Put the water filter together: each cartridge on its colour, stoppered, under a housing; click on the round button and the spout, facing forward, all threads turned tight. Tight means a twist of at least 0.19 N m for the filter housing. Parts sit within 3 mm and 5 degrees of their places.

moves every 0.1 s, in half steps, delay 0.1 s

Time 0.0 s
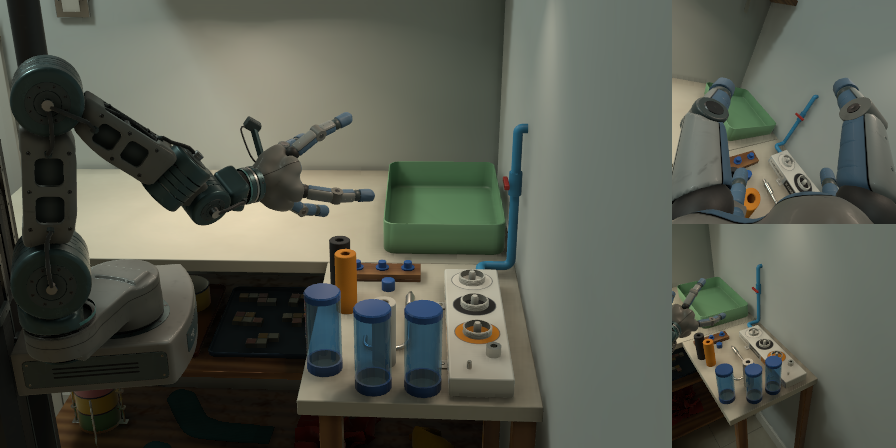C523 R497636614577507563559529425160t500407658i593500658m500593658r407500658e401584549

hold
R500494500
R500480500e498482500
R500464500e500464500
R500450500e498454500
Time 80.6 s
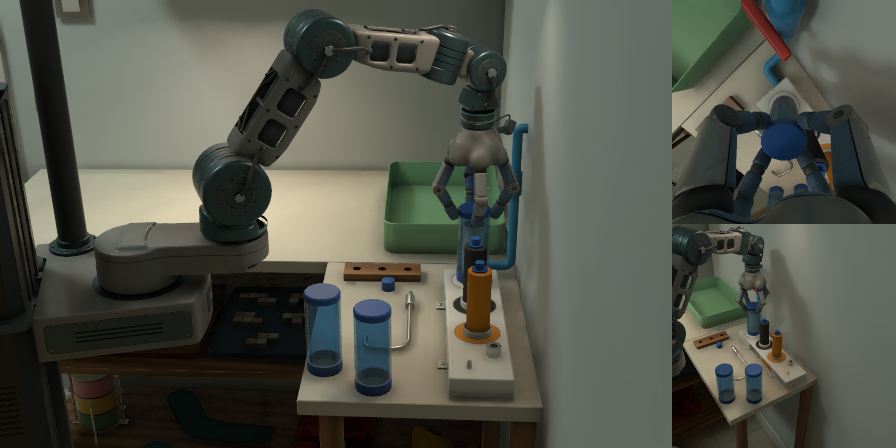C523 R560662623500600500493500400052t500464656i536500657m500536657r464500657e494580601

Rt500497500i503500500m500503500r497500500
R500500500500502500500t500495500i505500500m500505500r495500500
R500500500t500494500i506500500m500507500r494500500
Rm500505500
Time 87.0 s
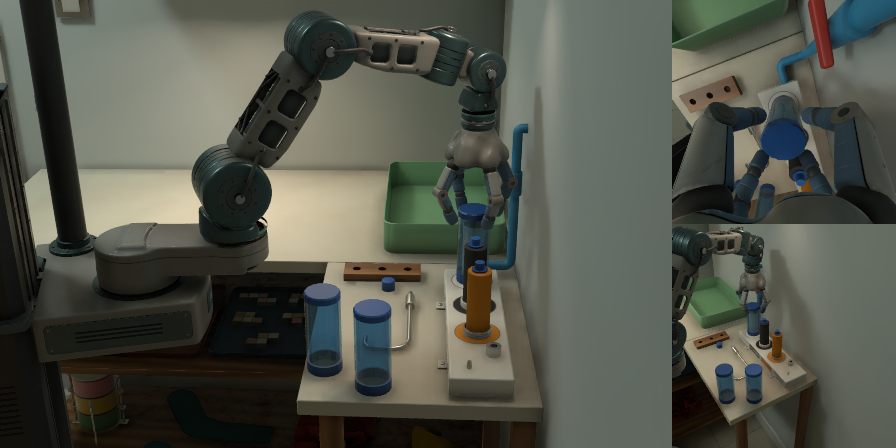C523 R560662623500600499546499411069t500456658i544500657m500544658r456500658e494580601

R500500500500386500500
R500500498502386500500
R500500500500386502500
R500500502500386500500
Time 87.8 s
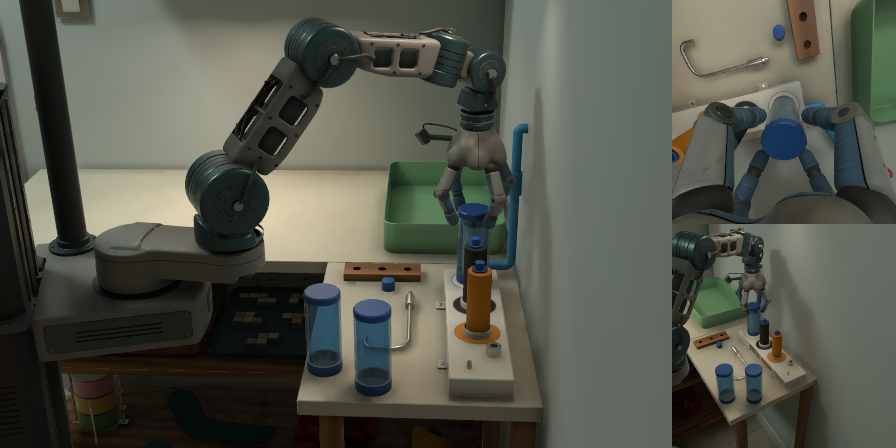C523 R560662623500600500585500553069t500456658i544500657m500544658r456500658e495582596

R500498498500388500500
R500498500500388500500
R500500500500386500500
R500500500500386500500
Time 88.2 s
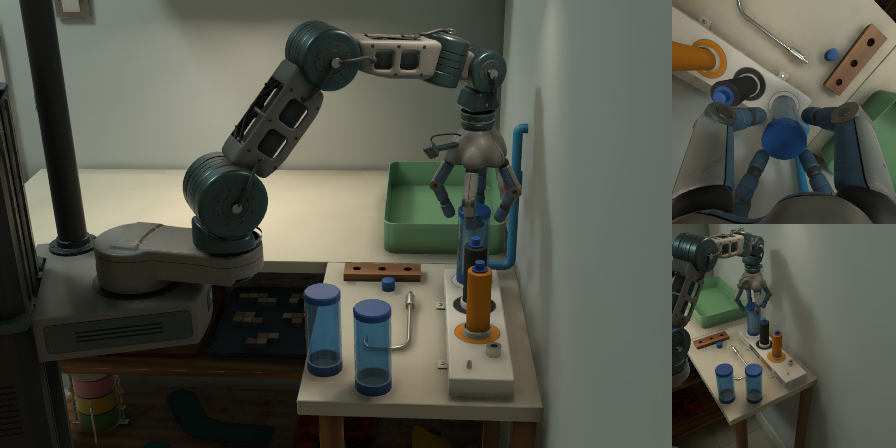C523 R560662623500600500519499598069t500456658i544500657m500544658r456500658e495583595

R500500500500386500500e503512492
R500500500500386500500
R500500500500386500500
R500500500500386500500
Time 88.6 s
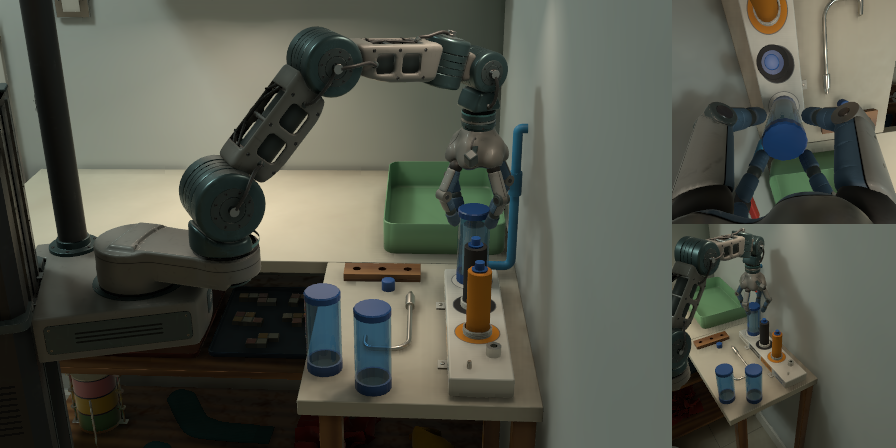C523 R560662623500600501441499581069t500456658i544500657m500544658r456500658e496585593

R500500500500394500500t500506500i494500500m500493500r506500500
R500500500500430498500t500512500i488500500m500487500r512500500
R500500500500476498500t500512500i488500500m500488500r512500500
R500500500500536500500t500503499i495500499m500495498r505500499
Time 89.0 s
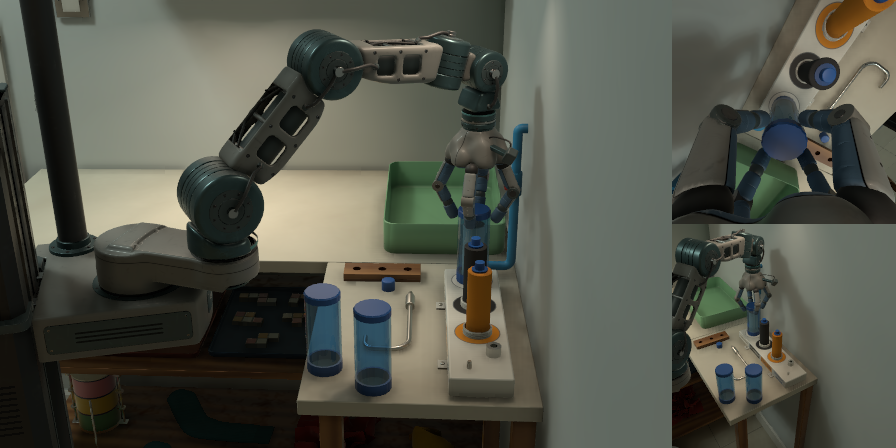C523 R560662623500600500405500531054t500464658i537500658m500537658r463500658e496586593

R500500500500586500500t500506497i491500496m500489495r509500496
R500502500500610500500t500510495i484500493m500482492r516500493
R500500500500614500500t500512496i482500493m500480493r518500493
R500498500500614500500t500511496m500482493r517500494e500498502
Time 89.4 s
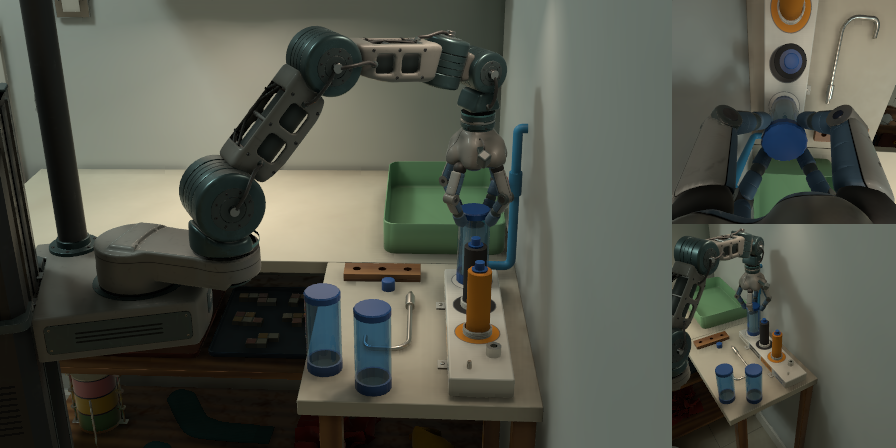C523 R560662623500600500439500579052t500465657i536500657m500536657r465500657e495585594

R500498500500614500500
R500498500500614500500
R500498500500614500500
R500498500500614500500
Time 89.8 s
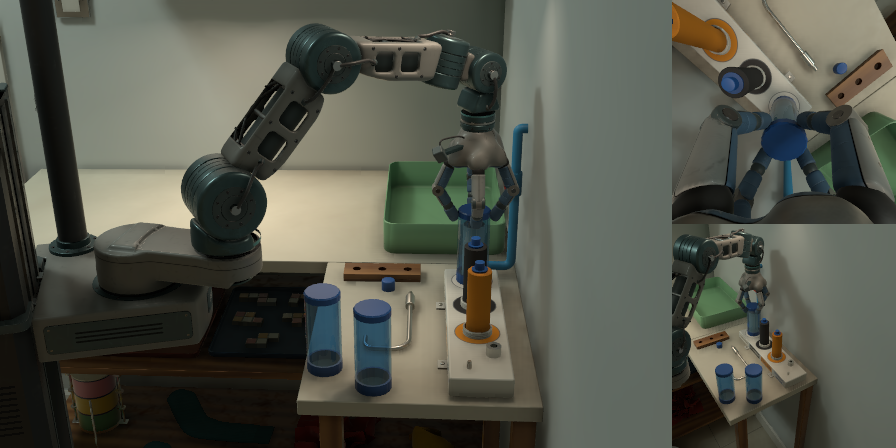C523 R560662623500600500517500599052t500465657i536500657m500536657r465500657e495584594

R500498500500614500500
R500498500500614500500
R500498500500614500500
R500498500500614500500
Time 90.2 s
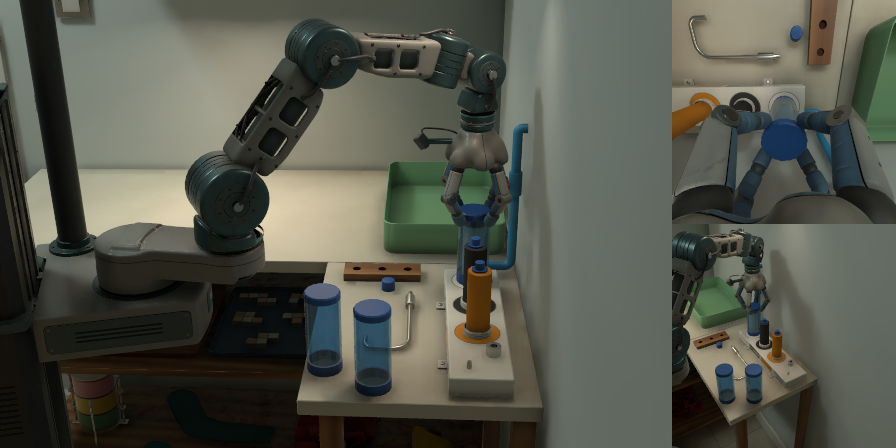C523 R560662623500600500584500555052t500465657i536500657m500536657r465500657e495582596

R500498500500614500500
R500498500500614500500e500498504
R500498500500614500500
R500498500500614500500
